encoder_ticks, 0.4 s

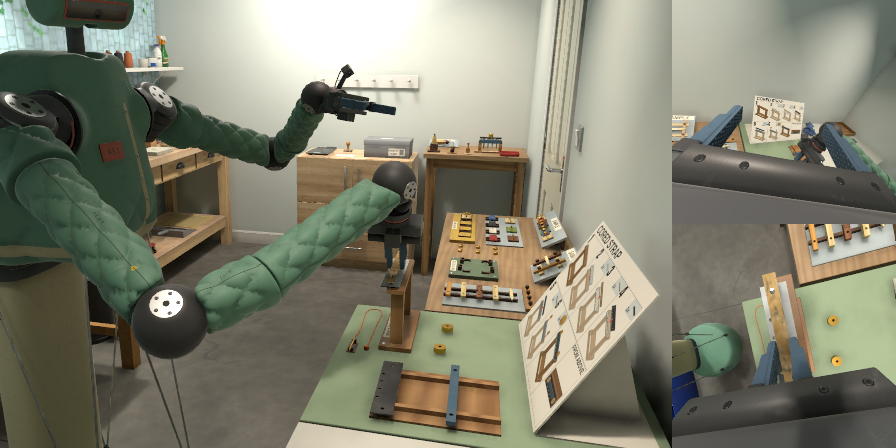R joints 57 26 -53 96 -107 93 -33, 811 -4 166, 0 38 -93, 100 0 0, 17. L joints 42 62 -28 135 38 -43 -128, 719 244 477, 87 -49 -7, -47 -87 16, 110. Torso joints 761. Base. Camera 961 -1216 597, -22 94 -27, 97 23 1
2697,2339,1449,3140,831,3107,1675,17,2531,2758,1729,3583,2477,1562,590,110,761,0,0,2048

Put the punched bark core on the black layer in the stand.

2694,2339,1446,3136,828,3103,1670,0,2531,2758,1729,3583,2477,1562,590,110,761,0,0,2048
